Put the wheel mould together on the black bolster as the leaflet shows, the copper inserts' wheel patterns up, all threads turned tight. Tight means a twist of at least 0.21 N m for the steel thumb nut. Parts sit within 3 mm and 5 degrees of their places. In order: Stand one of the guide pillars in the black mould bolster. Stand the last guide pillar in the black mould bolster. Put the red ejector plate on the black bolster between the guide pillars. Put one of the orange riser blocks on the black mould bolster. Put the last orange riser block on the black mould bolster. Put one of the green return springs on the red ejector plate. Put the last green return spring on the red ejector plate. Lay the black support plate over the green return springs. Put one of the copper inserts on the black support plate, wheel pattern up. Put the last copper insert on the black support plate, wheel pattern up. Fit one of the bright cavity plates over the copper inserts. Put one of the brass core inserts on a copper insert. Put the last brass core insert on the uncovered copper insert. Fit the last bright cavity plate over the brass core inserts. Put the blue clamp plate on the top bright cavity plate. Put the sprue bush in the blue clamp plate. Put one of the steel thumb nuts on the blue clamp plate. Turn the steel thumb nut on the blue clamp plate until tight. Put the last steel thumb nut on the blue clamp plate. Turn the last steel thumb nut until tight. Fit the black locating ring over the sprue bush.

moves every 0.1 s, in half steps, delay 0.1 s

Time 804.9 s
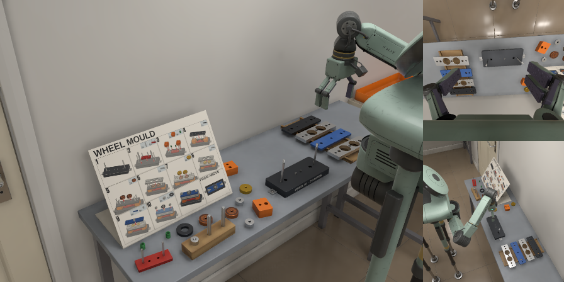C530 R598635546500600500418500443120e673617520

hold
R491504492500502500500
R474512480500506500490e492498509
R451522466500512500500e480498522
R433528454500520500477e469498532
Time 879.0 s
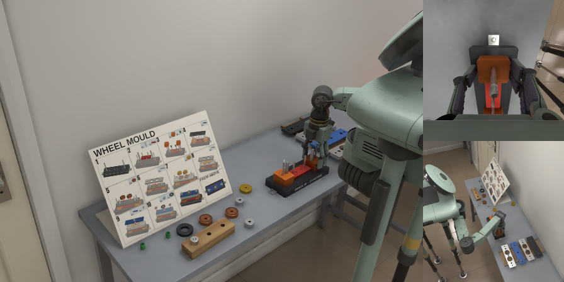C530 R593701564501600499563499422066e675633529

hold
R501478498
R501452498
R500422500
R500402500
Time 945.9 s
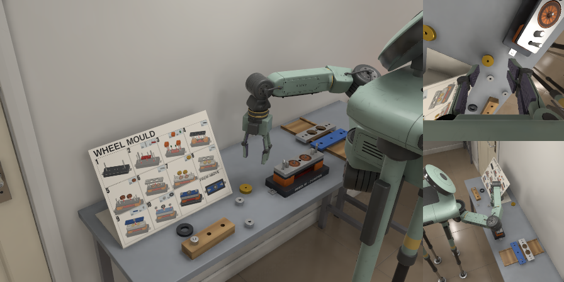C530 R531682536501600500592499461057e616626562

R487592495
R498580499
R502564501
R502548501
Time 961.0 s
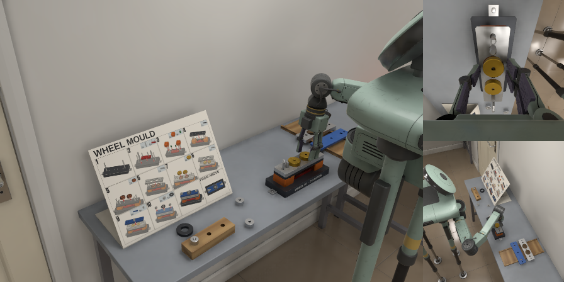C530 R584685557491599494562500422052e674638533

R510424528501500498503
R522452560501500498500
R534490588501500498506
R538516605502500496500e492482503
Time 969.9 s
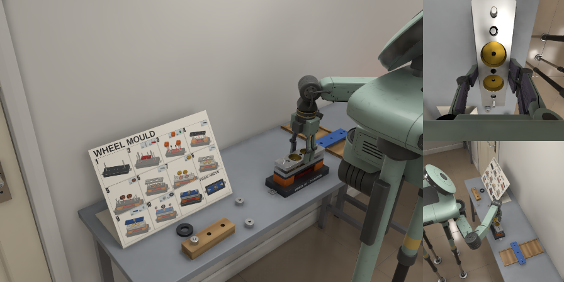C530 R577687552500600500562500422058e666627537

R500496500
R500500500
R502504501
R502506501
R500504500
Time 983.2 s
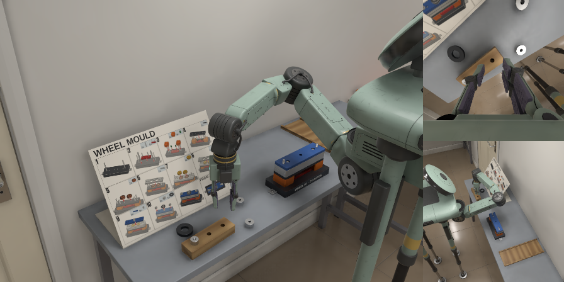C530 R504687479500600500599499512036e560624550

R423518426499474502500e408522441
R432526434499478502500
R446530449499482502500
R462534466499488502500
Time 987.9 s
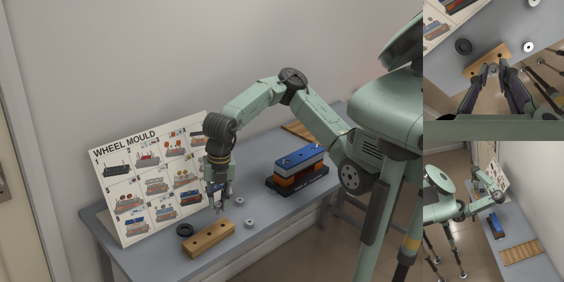C530 R507683483499600500600501507022e569623554

R578482577501532498500e612496539
R579482579501534498500e618502533
R579482579501534498500e622504526
R580482578501534498500e624506516
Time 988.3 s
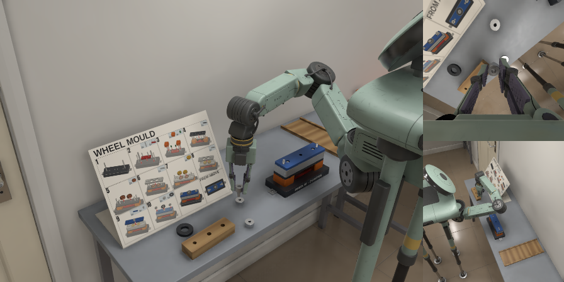C530 R522679497499600500599501486022e587622560

R578482577499534497500
R579482579499536497500
R579480579501536498500
R579480579501534498500e621518482
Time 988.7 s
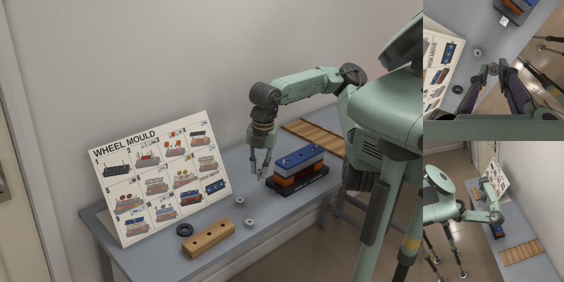C530 R540675515499600500591501460022e621625561

R578482577501532498500e612526476
R579482579501532498500e616506458
R581482580501532498500e617488441
R577482579501530498500
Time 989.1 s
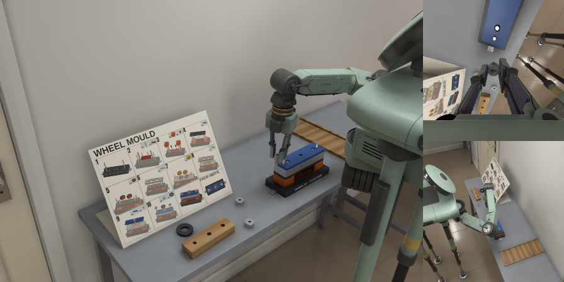C530 R556671531500600500580500440022e645627553

R579490579501528498500e594496438
R574498575501524498500e581492437
R566510565501520498500e563502449
R549522549500516500500e544518469
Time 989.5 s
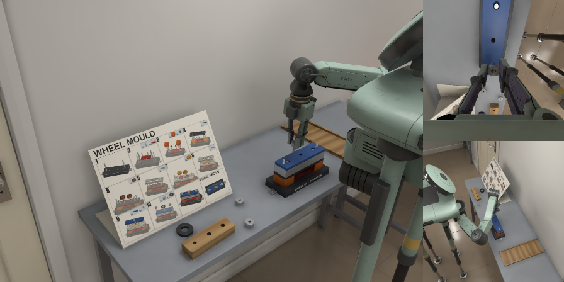C530 R573669547500600500567500426022e662627541

R527534529
R511536511503504499500
R500524500
hold
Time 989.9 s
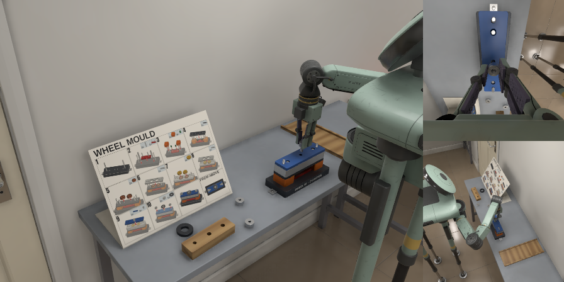C530 R578676552501600500562500422022e666630539

hold
hold
R500502500
R500508500
R500510500
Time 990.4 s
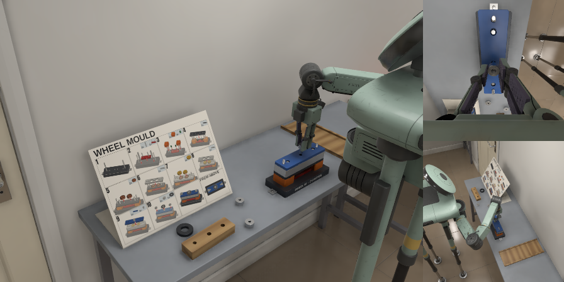C530 R578677552500600501562500422022e666630539

R500512500
R500512500
R500512500
R500510500
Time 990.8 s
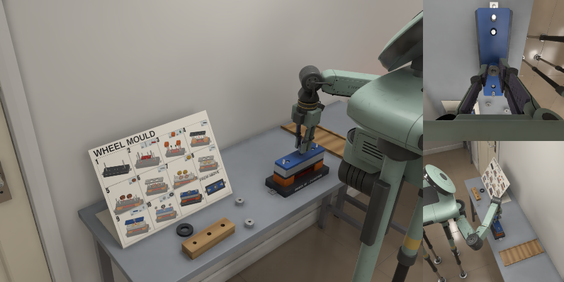C530 R577679552500600501562500422022e666632539

R500510500
R500512500
R500512500
R500512500
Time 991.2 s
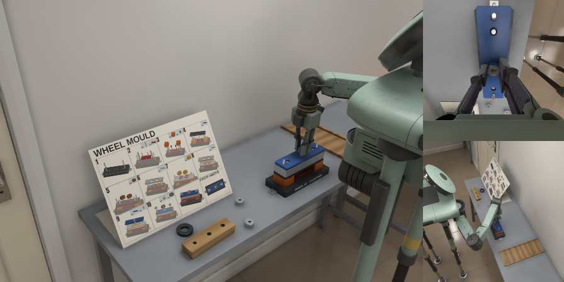C530 R577682552500600501562500422022e666633539

R500512500
R500510500
hold
hold
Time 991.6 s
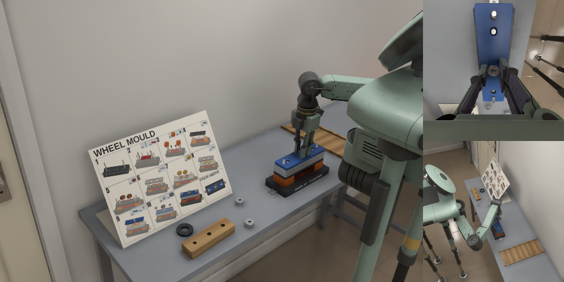C530 R577684552500600501562500422022e666633539

R500500500
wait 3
R500500500500500500510
hold
hold
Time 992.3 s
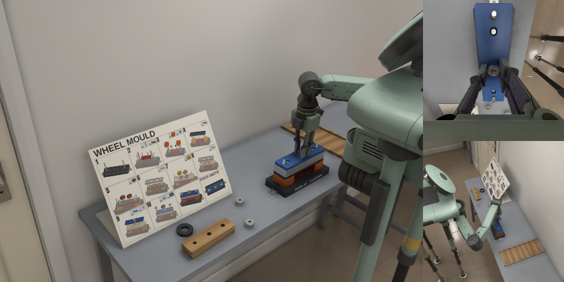C530 R577684552500600501562500422026e666633539

hold
hold
hold
R500482500
R500460500
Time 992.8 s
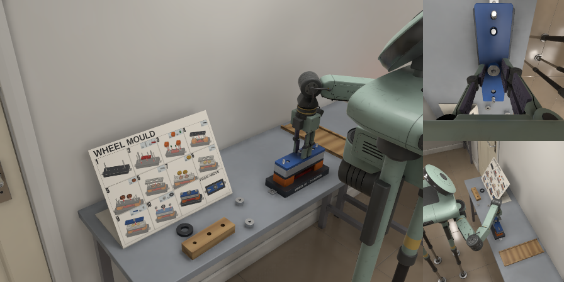C530 R577683552500600501562500422032e666633539

R496432498500498500500
R490422493500494500500
R461446475498486499500
R431482453498476499504
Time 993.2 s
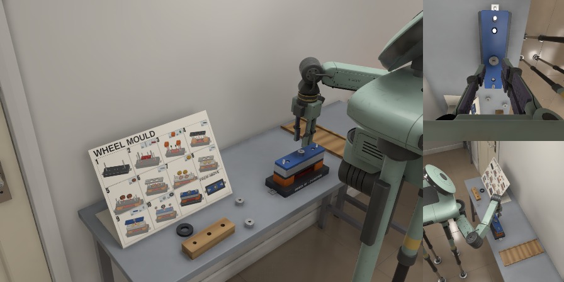C530 R574669550500600501566500425032e662625540

R413514443500470500500e422486556
R411528443500466500507
R417536445499464502500
R415540444499462502503
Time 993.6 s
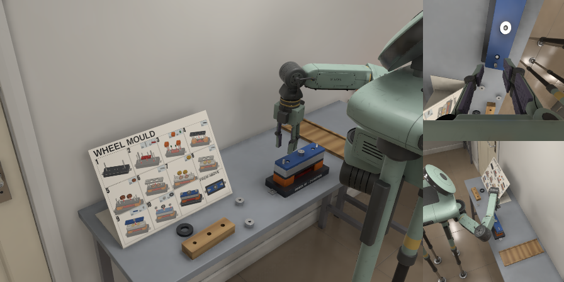C530 R556674538501600501582500443039e645622551

R417540445499462502500
R417542445499460502500e395510542
R419544446499460502500e393516537
R420548448499462502500e392518530
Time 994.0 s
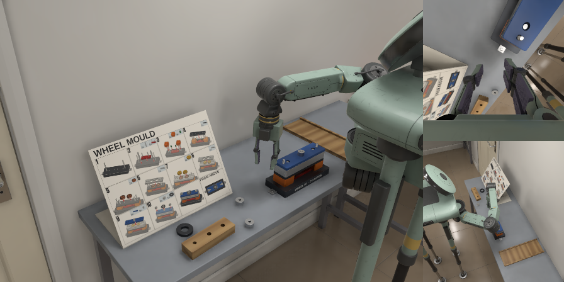C530 R539683527501600500595500468042e623623560

R425554453499466502500
R432560456499468502500
R448564465499472502500
R465562476499480502500
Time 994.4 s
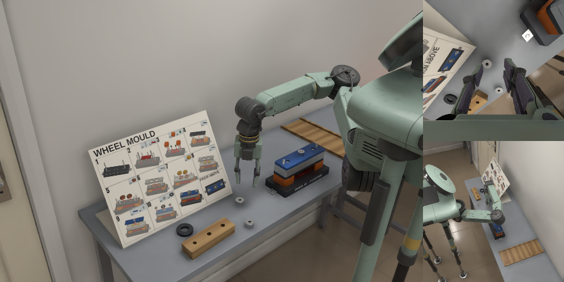C530 R525695518501600500600499490042e603627564

R481552488499486502500
R491540496499490502500
R498524499
hold
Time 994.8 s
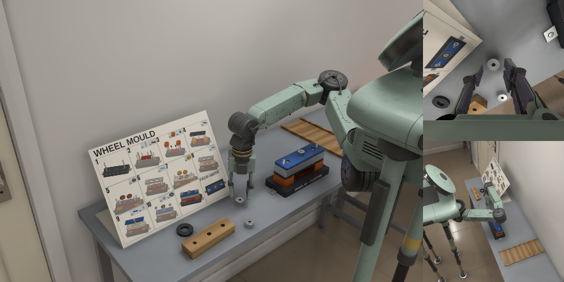C530 R522703516500600500600500498042e598631564

hold
hold
R500512500
R499526502
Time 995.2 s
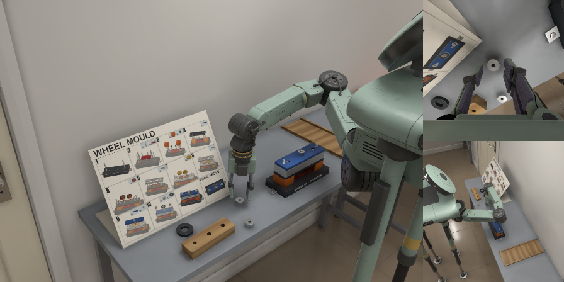C530 R523704516500600500600500498042e598632565

R499530502
R500524500
R501514498
hold
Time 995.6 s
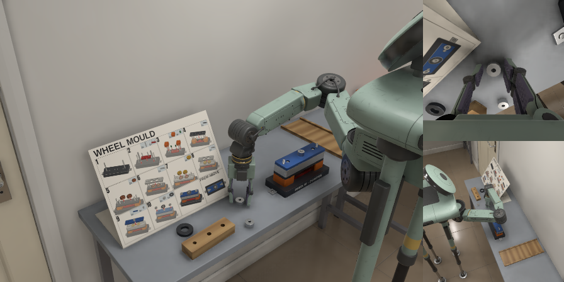C530 R523709516500600500600500498042e598634565

R500500500
R500498500502500501478
R500500500
hold
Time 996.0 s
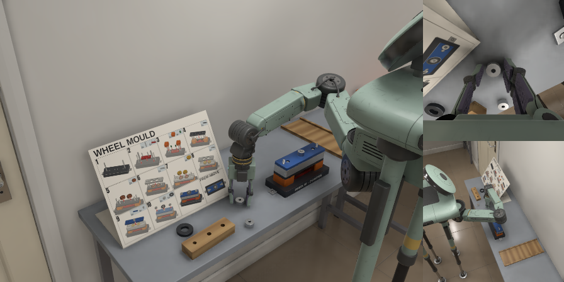C530 R523709516500600500600500498035e598634565

hold
hold
hold
hold
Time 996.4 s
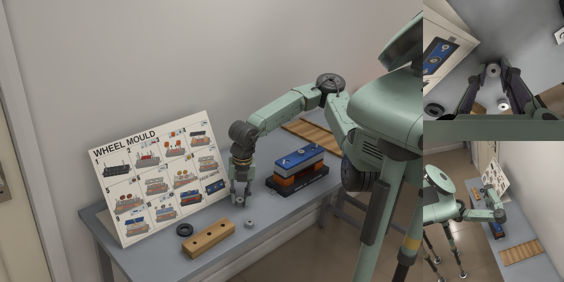C530 R523709516500600500600500498028e597634565

hold
R500486500500490500500
R500470500500476500500e506498501
R503456503500452500500e509498499
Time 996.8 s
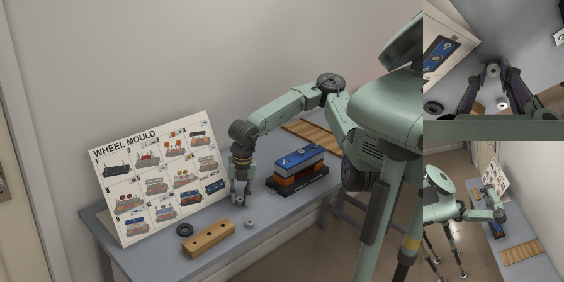C530 R523706516499600501600500505028e598633565

R505452504498432499500e511502500
R507454505501420498500e512504503
R510456507501416498500
R512458507500414500500
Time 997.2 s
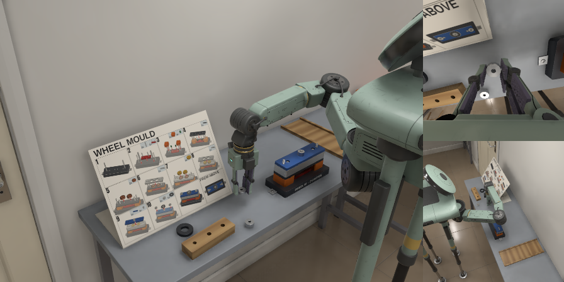C530 R524697517500600500583500556028e601634565

R514462508500414500500
R518466510500412500500
R519468510501414498500
R521470513501414498500
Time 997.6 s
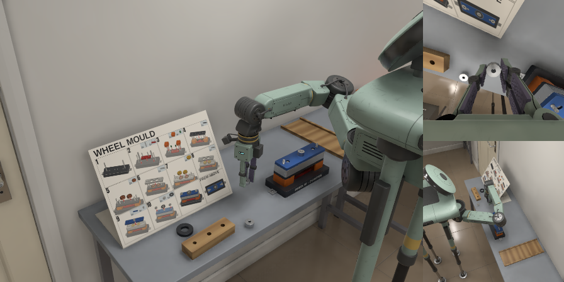C530 R528689519500600500534500594028e605637566

R521474513500414500500
R524476515500412500500e529502499
R525478513501412498500e528488497
R525478513501416498500e534474493
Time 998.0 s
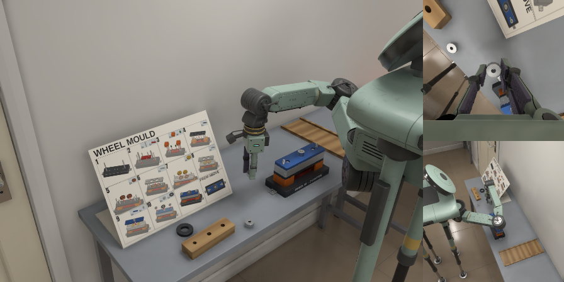C530 R532684522500600500473500596028e610638566

R524480515498414499500e535484493
R526482515498414499500e538484492
R528484516500412500500e540480489
R528484516500414500500e537486490
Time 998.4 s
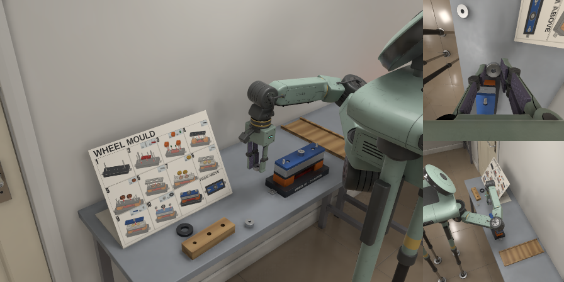C530 R537680525500600500428500569028e616635565

R528484516500412500500e537490490
R528486516500414500500e536496492
R530488517501414498500e540488489
R532486518501414498500e540490487
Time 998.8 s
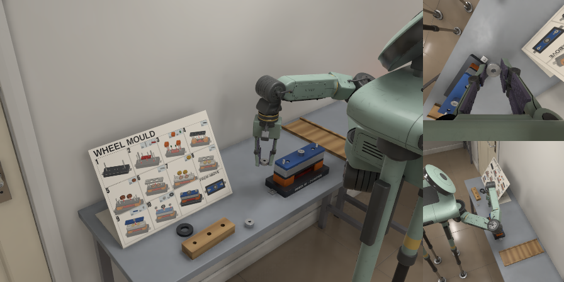C530 R543677528500600500401500514028e624633563

R531486520500414500500e541492485
R533488520500414500500e545490482
R533488519501414498500e541494485
R533490519501420498500e538494483
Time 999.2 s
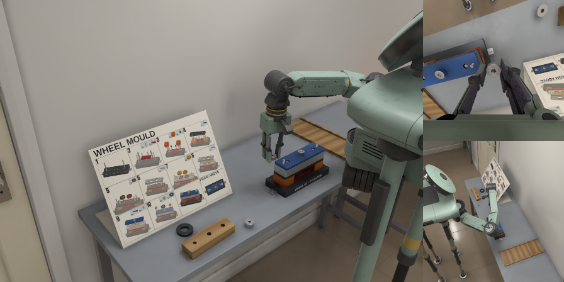C530 R551675532500600500415500448028e635631559

R532492518501426498500e536504487
R530496517498434499500e538496482
R528500516498438499500e535502484
R526506515500446500500e534496482
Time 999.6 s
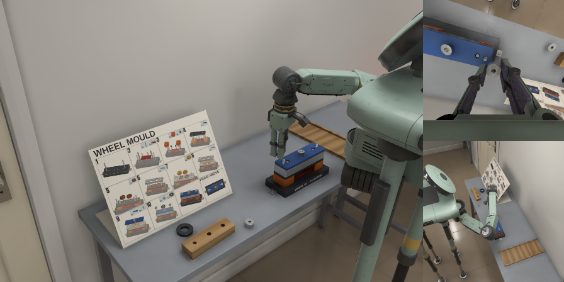C530 R557674536501600500450500414028e643631555

R522512514500452500500e530504487
R514520508501464498500
R507524503501476498500
R502516501500488500500
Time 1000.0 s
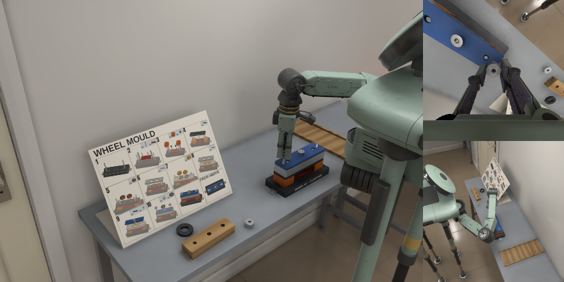C530 R560677538501600500473500404028e647632554

hold
hold
hold
R500504500
R500508500
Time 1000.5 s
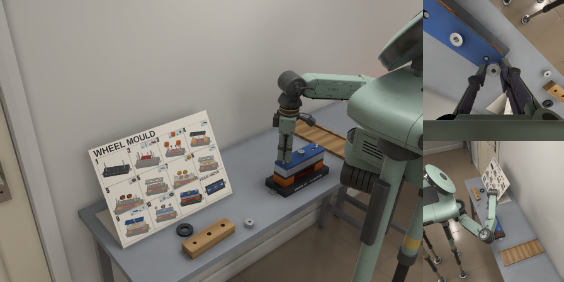C530 R560678538501600500476500403028e647635554

R500510500
R500510500
R502510501
R502510501
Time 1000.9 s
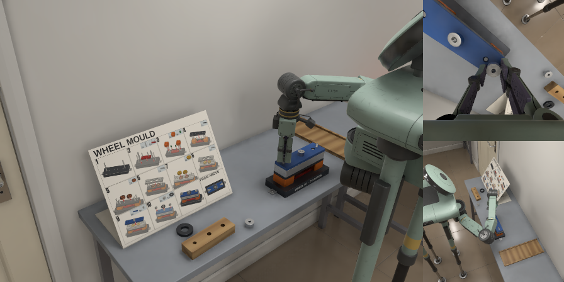C530 R560680538501600500476500403028e647636555

R500508500
R500508500
R500506500
hold
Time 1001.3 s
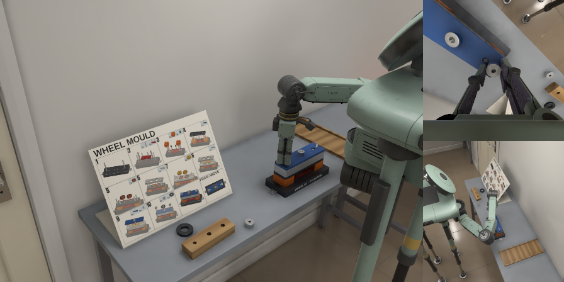C530 R560682538501600500476500403028e647637555

hold
R500502500500548500504
R500502500500598500500e512448477
R500502500500624500500
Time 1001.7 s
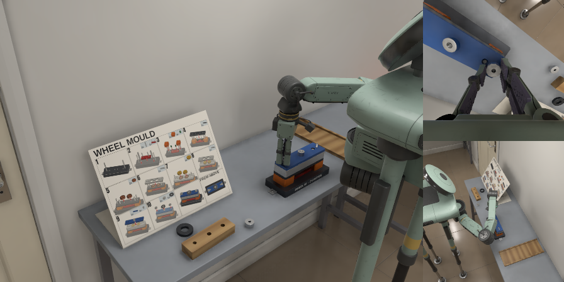C530 R560682538500600500446500416028e648632553

R500502500500626500500
R500502500500626500500e505464483
R500502500500624500500e502490494
R500502500500624500500e501498498
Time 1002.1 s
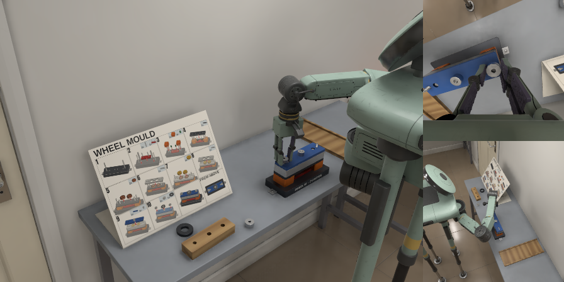C530 R560682538500600500401500489028e650624549

R500502500500624500500e500502500
R500502500500626500500e498508504
R500502500500628500500e499494497
R500502500500626500500e499494497
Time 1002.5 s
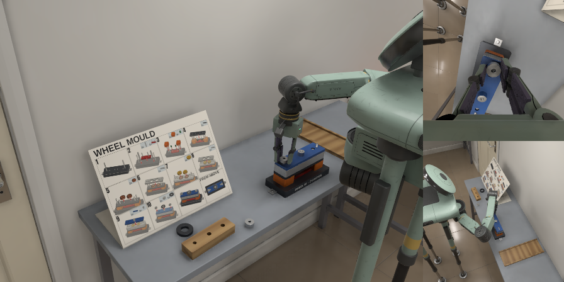C530 R560682538500600500429500570028e650624549

R500502500500626500500e498500499
R498502499500624500500e497500501
R498502499500626500500e497500501
R498500499500624500500e498506504
